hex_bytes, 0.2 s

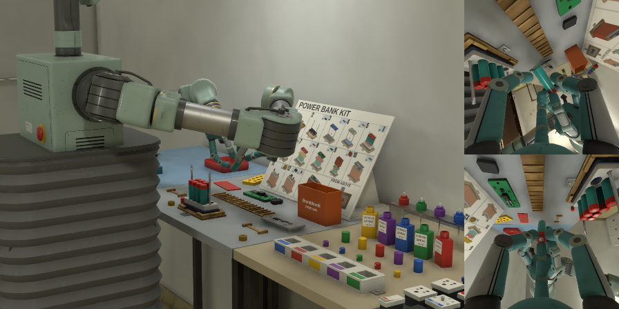R 27 427 2072, -36 71 60, -93 -35 -15, 14, tips 0 -15 146, 13 7 146, -13 7 146. L 0 441 2107, 36 71 -60, 86 0 52, 34, tips 0 25 147, 22 -12 147, -22 -12 147. Base. Camera 577, 0 20 98, 100 1 0

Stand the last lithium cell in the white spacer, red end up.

80F87E7708378F06C9FF38008008008008008008008008008427EF6A18028687F9C26800800800800800800800800800800800800
